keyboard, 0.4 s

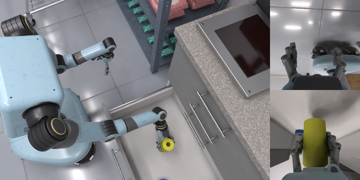R 181 1358 212, 22 71 -67, 89 13 43, 67. L -217 1332 736, -29 95 -12, 40 0 -92, 104. Camera 1443, 0 92 39, 100 0 0

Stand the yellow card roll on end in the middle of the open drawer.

R> a1 f26 s11 k2 e4 l8 x6
